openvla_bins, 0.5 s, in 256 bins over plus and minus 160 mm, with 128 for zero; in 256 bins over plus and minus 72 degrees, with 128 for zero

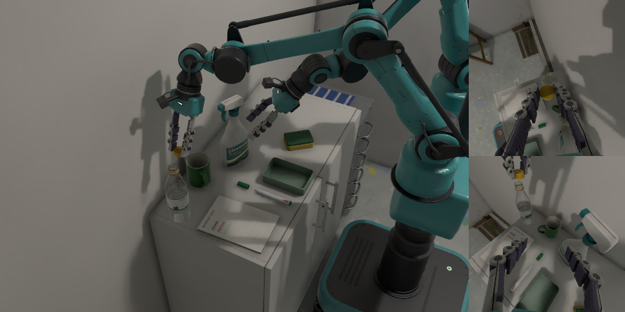R 52 -90 1497, -67 58 47, -1 -64 77, 81. L -153 -25 1394, -19 88 44, -80 -40 44, 30. Camera 2029, -3 -71 -70

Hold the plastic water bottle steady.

56 205 125 130 105 135 178 127 128 127 128 128 128 0
